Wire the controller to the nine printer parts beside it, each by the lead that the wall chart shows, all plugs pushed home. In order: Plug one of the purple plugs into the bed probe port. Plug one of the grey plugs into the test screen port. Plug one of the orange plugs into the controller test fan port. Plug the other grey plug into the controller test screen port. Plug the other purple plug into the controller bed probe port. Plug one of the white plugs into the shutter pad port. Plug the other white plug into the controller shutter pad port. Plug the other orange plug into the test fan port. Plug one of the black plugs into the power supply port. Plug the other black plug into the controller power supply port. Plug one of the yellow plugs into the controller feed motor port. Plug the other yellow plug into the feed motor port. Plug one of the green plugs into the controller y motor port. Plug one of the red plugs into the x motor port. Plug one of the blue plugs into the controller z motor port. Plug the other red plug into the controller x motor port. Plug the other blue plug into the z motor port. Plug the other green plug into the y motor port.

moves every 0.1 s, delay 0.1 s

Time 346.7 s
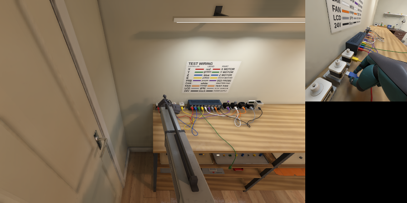C539 R548701467499586551600499502000t517535623i516561622m507533570r492529564l483531557e523654414

Rm500500502l501500502
Ri501495499m500500503r499501500l501500503
Ri501494499
Ri501493498
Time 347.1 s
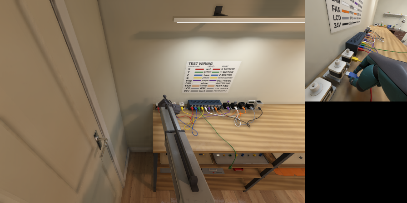C539 R548702467499586551600499502000t517535622i516562622m507533572r492529565l483531558e523654414

Rt501510497
R501500499i501492498m500500499r500500498l501500500
R501499496t500509497i501491498
R500497492
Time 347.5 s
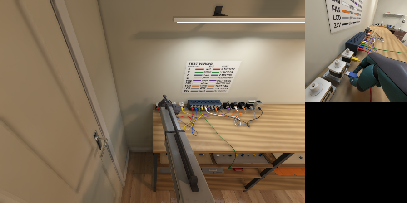C539 R548701467499586551600499502000t517536622i516563622m507533573r492529566l483531558e523654414

R500493490
R500491489
R502492488
R504494486
